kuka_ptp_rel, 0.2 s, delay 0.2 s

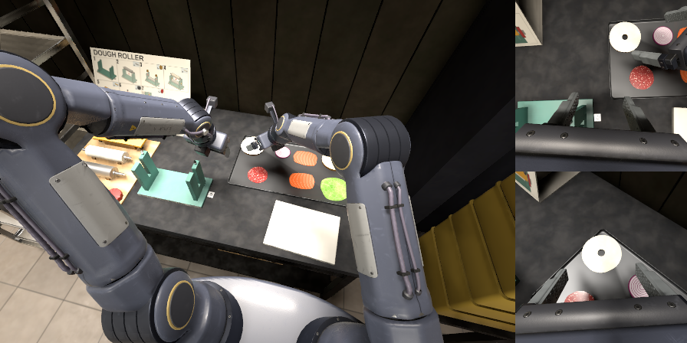R joints -32 69 -13 67 25 19 136, 640 144 104, 42 46 -78, 74 -68 0, 105. L joints 11 21 9 112 131 -29 25, 501 264 180, 40 3 -91, -11 -99 -8, 69. Torso joints 494. Base. Camera 45 19 748, 58 14 -81, 24 -97 0

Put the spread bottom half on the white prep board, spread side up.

R: PTP_REL {A1 0.10, A2 3.73, A3 -0.56, A4 -4.67, A5 0.24, A6 1.02, A7 0.74}
